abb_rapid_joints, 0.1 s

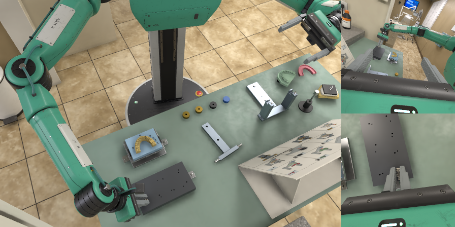R joints 83 34 -99 60 -56 70 -85, 720 -202 45, -11 52 -85, 98 20 0, 9. L joints -7 57 27 128 -47 59 -36, 430 293 331, 33 -94 -7, -92 -34 20, 110. Torso joints 662. Base. Camera 954 -160 899, -52 9 -85, 17 99 0
T_ROB_R: MoveAbsJ [82.7,33.8,-98.9,60.4,-55.6,69.8,-85.1], vmax, fine, tool0;
T_ROB_R: g_MoveTo 8.9;
T_ROB_L: MoveAbsJ [-7.3,56.8,27.5,128.1,-47.5,58.9,-35.6], vmax, fine, tool0;
T_ROB_L: g_MoveTo 110.0;
Set_torso [661.9];
Set_base [0.0,0.0,0.0];

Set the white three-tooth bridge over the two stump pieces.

T_ROB_R: MoveAbsJ [84.3,35.2,-98.9,63.3,-55.9,69.5,-81.7], vmax, fine, tool0;
T_ROB_R: g_MoveTo 0.2;
Set_base [0.0,-0.1,0.0];
